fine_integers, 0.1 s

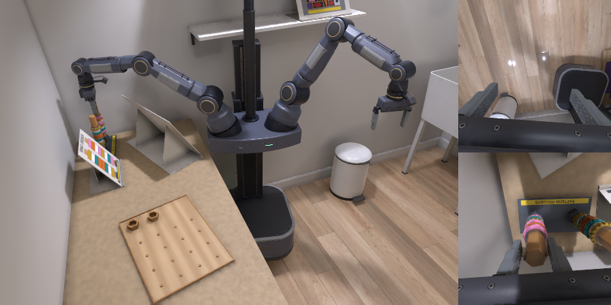R -67 -787 1005, 0 0 -100, 97 23 0, 38. L 387 497 1045, 0 0 -100, 0 -100 0, 110. Base. Camera 1461 -198 1730, -82 4 -57, 8 100 -5
-6665,-78653,100456,-19533,-24575,-27,3772,38736,49712,104523,31413,0,-22,11000,0,0,0

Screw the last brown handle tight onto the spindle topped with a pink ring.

-6661,-78648,100441,-19553,-24560,-32,0,38740,49712,104522,31407,0,-26,11000,-17,-6,0
